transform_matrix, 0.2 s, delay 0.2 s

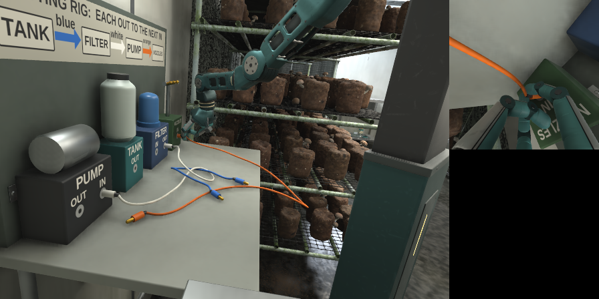R 641 22 46, 49 26 -83, 61 58 54, 18, tips 0 30 106, 9 5 149, -9 5 148. Base. Camera -245 669 333, 68 -67 -28, -68 -73 9
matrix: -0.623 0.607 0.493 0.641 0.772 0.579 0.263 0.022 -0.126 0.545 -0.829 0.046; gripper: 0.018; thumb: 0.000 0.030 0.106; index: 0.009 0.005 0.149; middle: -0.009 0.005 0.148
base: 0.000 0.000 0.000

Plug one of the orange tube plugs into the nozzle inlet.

matrix: -0.626 0.603 0.495 0.642 0.769 0.581 0.265 0.024 -0.128 0.546 -0.828 0.046; gripper: 0.042; thumb: 0.000 0.029 0.106; index: 0.026 0.015 0.147; middle: -0.025 0.015 0.147
base: 0.000 0.000 -0.001
